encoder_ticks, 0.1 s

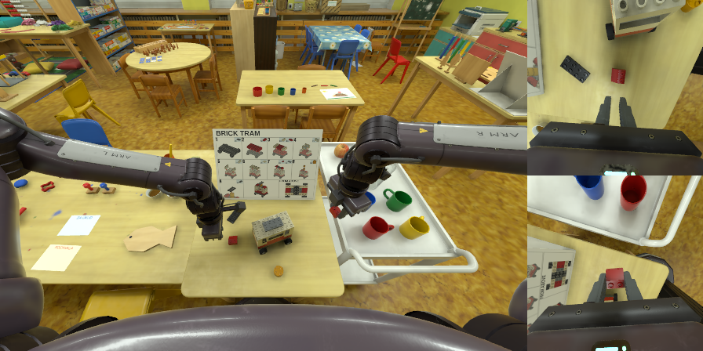R joints 116 53 -121 123 -76 4 46, 400 -238 173, 3 -7 -100, -94 -35 0, 30. L joints 104 36 -127 120 -59 -4 -95, 370 145 82, 0 0 -100, -100 -8 0, 15. Torso joints 702. Base. Head -1 50. Camera 132 -2 668, 64 -1 -77, -1 -100 0
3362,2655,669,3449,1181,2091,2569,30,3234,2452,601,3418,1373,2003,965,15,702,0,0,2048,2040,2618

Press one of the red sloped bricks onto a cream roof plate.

3371,2537,670,3448,1225,2125,2684,0,3235,2453,601,3418,1374,2003,965,15,702,0,0,2048,2040,2618
